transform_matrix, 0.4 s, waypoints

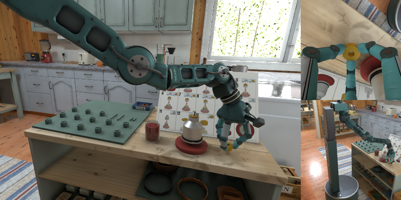R 463 -478 45, 0 1 -100, -17 99 1, 25, tips 0 -21 150, 19 11 151, -18 10 150. Base. Camera -102 -421 340, 89 37 -28, 39 -92 3
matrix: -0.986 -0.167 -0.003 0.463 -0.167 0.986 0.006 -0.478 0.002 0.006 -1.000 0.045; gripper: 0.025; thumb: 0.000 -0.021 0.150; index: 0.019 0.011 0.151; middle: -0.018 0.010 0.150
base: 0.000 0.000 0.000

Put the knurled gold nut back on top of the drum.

matrix: -0.986 -0.168 -0.002 0.464 -0.168 0.986 0.006 -0.477 0.001 0.006 -1.000 0.146; gripper: 0.010; thumb: 0.000 0.004 0.136; index: -0.014 -0.008 0.127; middle: 0.014 -0.006 0.128
